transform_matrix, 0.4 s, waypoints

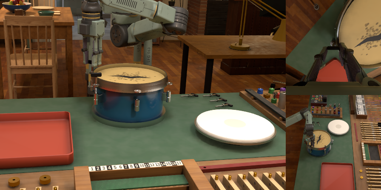R 619 -195 188, 0 0 -100, 68 73 0, 35. Base. Camera 2029 -320 554, -92 21 -33, 21 98 4
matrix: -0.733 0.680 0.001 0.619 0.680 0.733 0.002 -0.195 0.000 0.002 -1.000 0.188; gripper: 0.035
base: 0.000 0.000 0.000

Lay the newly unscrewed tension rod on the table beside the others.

matrix: -0.923 0.386 0.001 0.620 0.386 0.922 0.002 -0.192 0.000 0.003 -1.000 0.188; gripper: 0.032
